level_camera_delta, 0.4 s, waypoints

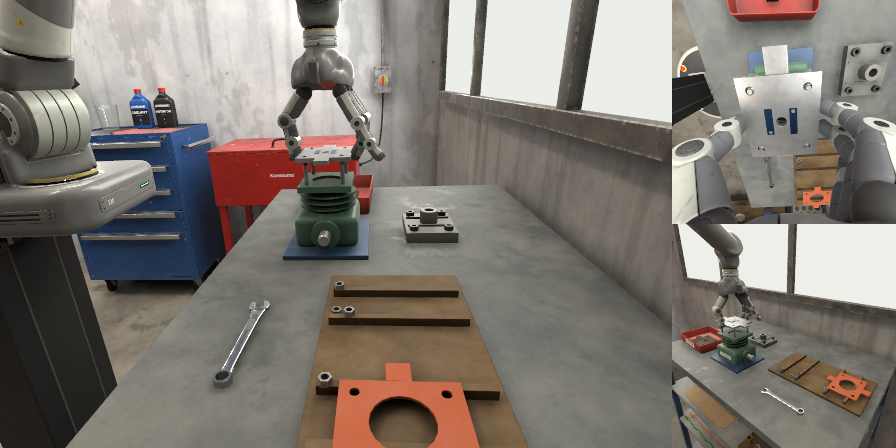R -24 119 735, 0 100 0, 98 0 -21, 94, tips 0 -62 176, 30 52 178, 0 55 178, -30 102 174. Camera 308, -2 35 94, 100 5 0

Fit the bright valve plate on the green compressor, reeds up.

R500507500500500500485t500529497i500477497m500475497r500507496
